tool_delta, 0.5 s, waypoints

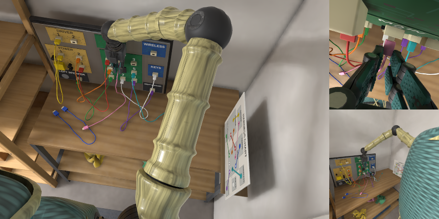R -147 909 775, 2 100 8, 99 -1 -13, 15. Camera 1954, 7 85 52, 100 -8 0

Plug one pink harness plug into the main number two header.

R511500503501500500493
